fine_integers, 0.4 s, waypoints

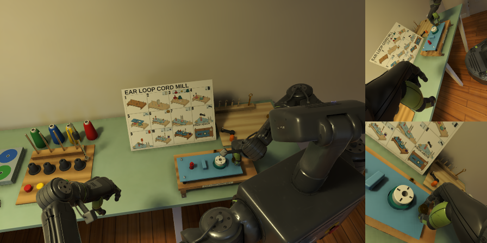R 350 -90 856, 0 1 -100, 93 -37 -1, 9, tips 16 30 124, 15 64 125, 7 45 63, -10 43 56, -22 42 51. L 331 432 996, -1 -1 -100, -40 92 0, 25, tips 15 -19 125, 15 -74 125, 7 -44 74, -10 -41 66, -21 -39 60. Base. Camera -144 405 1770, 63 -32 -71, -48 -88 -3
34995,-8957,85649,-25918,-17571,-74,880,1568,3040,12421,1524,6355,12532,679,4486,6305,-1002,4308,5581,-2176,4169,5058,33113,43222,99623,6438,-30643,64,2514,1512,-1888,12455,1523,-7407,12518,659,-4399,7423,-1005,-4050,6588,-2112,-3923,5979,0,0,0

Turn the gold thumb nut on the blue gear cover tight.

35026,-8804,85743,-25892,-17644,-76,1034,1576,2825,12425,1516,6572,12539,677,4495,6309,-1007,4274,5604,-2124,4146,5076,33124,43228,99617,6437,-30641,67,2466,1545,-1933,12423,1522,-7413,12515,656,-4399,7432,-1012,-4043,6509,-2165,-3912,5938,32,14,6
